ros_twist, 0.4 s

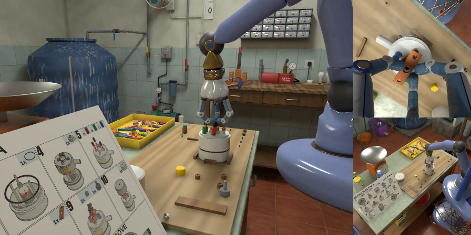R 396 185 142, -3 -16 -99, -42 90 -13, 16, tips 0 -23 133, 10 8 131, -10 8 131. Base. Camera -24 927 371, 60 -76 -25, -78 -62 1

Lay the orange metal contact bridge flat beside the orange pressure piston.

twist: {linear: {x: 0.000, y: 0.001, z: -0.016}, angular: {x: 0.02, y: -0.01, z: -0.02}}
gripper: {position: 0.001}
thumb: {thumb_x: 0.000, thumb_y: 0.000, thumb_z: 0.000}
index: {index_x: 0.000, index_y: 0.000, index_z: 0.000}
middle: {middle_x: 0.000, middle_y: 0.000, middle_z: 0.000}
cmd_vel: {linear: {x: 0.000, y: 0.000}, angular: {z: 0.000}}
